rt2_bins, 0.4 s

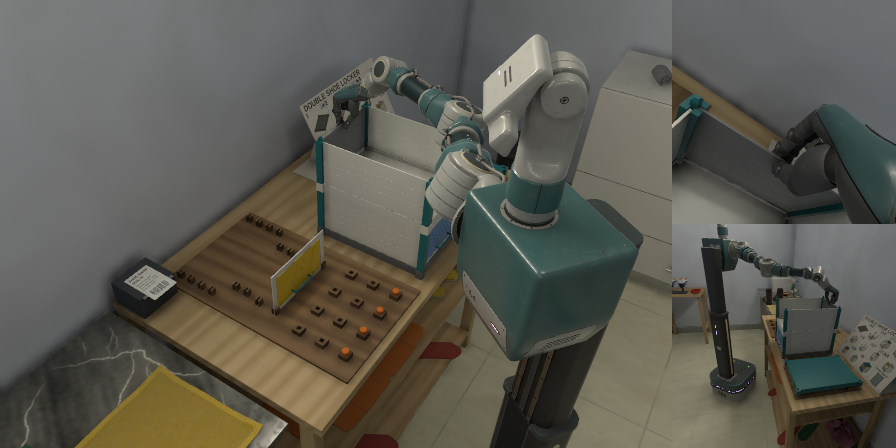R 24 -865 1101, 9 -7 -99, 61 -79 11, 0, tips 15 39 123, 23 51 126, 7 51 124, -10 40 63, -21 38 54. Base. Camera 537 569 2010, -25 -73 -64, -95 32 0

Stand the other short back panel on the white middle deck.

0 128 127 128 128 128 128 251 126 110 136 130 140 132 129 138 133 128 128 128 128 128 128 128 128 128
